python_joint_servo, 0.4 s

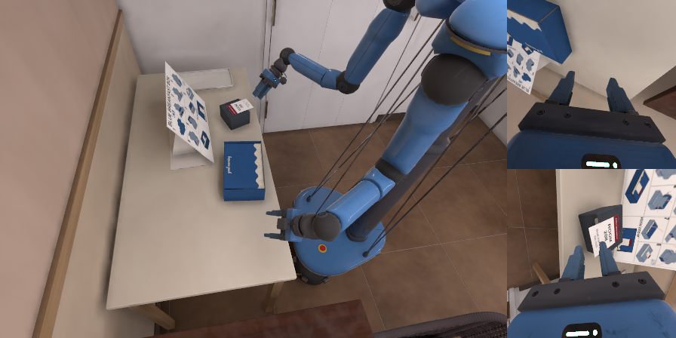R joints 38 5 88 43 -81 14, 507 -363 116, 56 41 -72, 59 40 70, 30. L joints 45 -13 112 42 -83 -37, 417 340 153, 64 -30 -71, 2 92 -38, 60. Torso joints 776. Base. Camera 463 743 1002, 3 -59 -80, -100 -8 3
right.servo_j([0.671, 0.081, 1.529, 0.749, -1.414, 0.247])
right.gripper.move(0.030)
left.servo_j([0.779, -0.226, 1.956, 0.734, -1.445, -0.641])
left.gripper.move(0.060)
torso.move(0.776)
base.move(0.000, 0.000, 0.000)

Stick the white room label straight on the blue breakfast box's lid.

right.servo_j([0.690, 0.090, 1.508, 0.765, -1.401, 0.208])
left.servo_j([0.777, -0.227, 1.956, 0.733, -1.444, -0.640])
